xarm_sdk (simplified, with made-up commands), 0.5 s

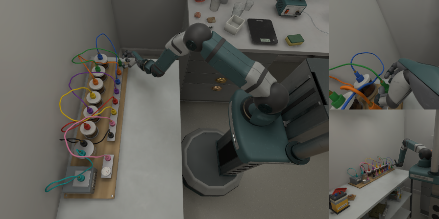R 673 -374 88, 93 8 -37, 8 -100 0, 16, tips 17 25 106, 17 68 107, 6 43 74. Base. Camera 477 358 994, -5 -44 -90, -100 -1 6
arm.set_servo_cartesian([672.7, -374.2, 87.6, -179.8, -68.3, 4.5])
arm.set_gripper_position(137)
arm.move_thumb(17.0, 25.5, 106.5)
arm.move_index(17.2, 68.4, 107.4)
arm.move_middle(6.4, 43.5, 74.2)
base.move(0.0, 0.0, 0.0)

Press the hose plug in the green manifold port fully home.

arm.set_servo_cartesian([695.6, -388.5, 63.6, -179.8, -68.2, 4.6])
arm.set_gripper_position(138)
arm.move_thumb(17.4, 25.7, 106.7)
arm.move_index(17.2, 68.4, 107.5)
arm.move_middle(6.5, 43.5, 74.3)
